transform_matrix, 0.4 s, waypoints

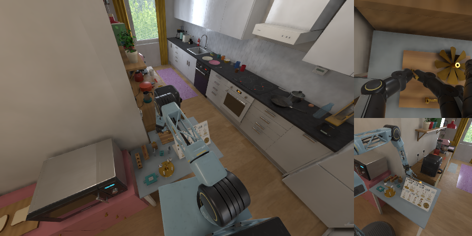R 870 160 123, 42 3 -91, 21 -98 6, 0, tips 0 -12 175, 30 107 171, 0 10 177, -30 102 173. Base. Camera 18 184 1237, 66 -17 -73, -25 -97 0
matrix: 0.885 0.209 0.416 0.870 0.217 -0.976 0.029 0.160 0.413 0.064 -0.909 0.123; gripper: 0.000; thumb: 0.000 -0.012 0.175; index: 0.030 0.107 0.171; middle: 0.000 0.010 0.177; ring: -0.030 0.102 0.173
base: 0.000 0.000 0.000

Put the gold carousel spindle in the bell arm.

matrix: 0.817 0.417 0.399 0.798 0.405 -0.907 0.118 0.185 0.410 0.065 -0.910 0.171; thumb: 0.000 0.000 0.170; index: 0.030 0.106 0.171; middle: 0.000 -0.008 0.169; ring: -0.030 0.095 0.176
